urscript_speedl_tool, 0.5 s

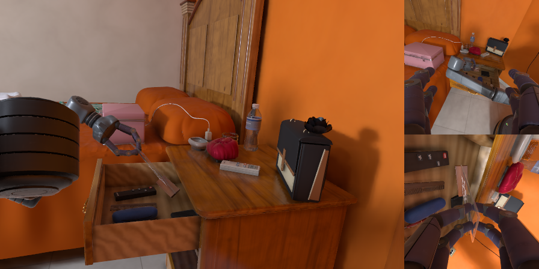R -229 330 972, 84 53 -8, 51 -75 42, 0, tips 22 -7 175, 22 11 176, -22 14 173, -22 -5 174. L -634 50 795, 83 38 41, 49 -12 -87, 151, tips 22 88 176, 22 -88 176, -22 -88 176, -22 88 176. Camera 552, 2 25 97, 100 -7 0

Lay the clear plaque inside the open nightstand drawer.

speedl(in_tool([0.044, -0.020, 0.125, -0.04, -0.10, 0.15]), a=5) # right
rq_move(255) # right
set_thumb([0.000, 0.000, 0.000]) # right
set_index([0.000, -0.001, -0.002]) # right
set_middle([0.000, -0.002, -0.002]) # right
set_ring([0.000, -0.002, 0.000]) # right
speedl(in_tool([0.000, 0.000, 0.000, 0.00, 0.00, 0.00]), a=5) # left
rq_move(0) # left
set_thumb([0.000, 0.000, 0.000]) # left
set_index([0.000, 0.000, 0.000]) # left
set_middle([0.000, 0.000, 0.000]) # left
set_ring([0.000, 0.000, 0.000]) # left
